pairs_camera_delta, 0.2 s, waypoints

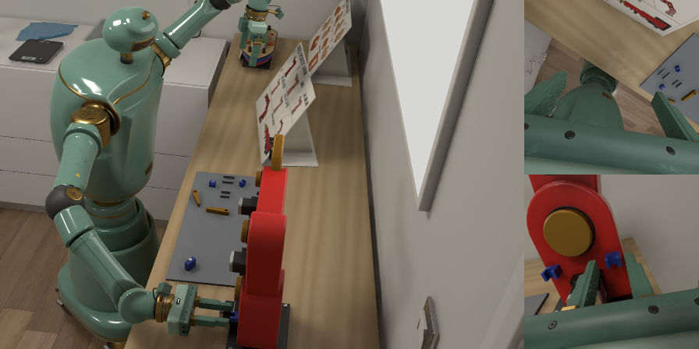R -83 316 1320, 99 11 -4, -10 59 -80, 34. L -46 -385 1859, -21 79 58, 28 62 -73, 110. Base. Camera 1128, 6 -81 -59

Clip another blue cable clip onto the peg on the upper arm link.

R: position x=-34 y=-12 z=+9 rotation rx=+2.8 ry=-3.9 rz=+4.0 | L: position x=-1 y=+0 z=+0 rotation rx=+0.0 ry=+0.0 rz=+0.0 | base forward=+0 left=+0 turn_left=+0.0
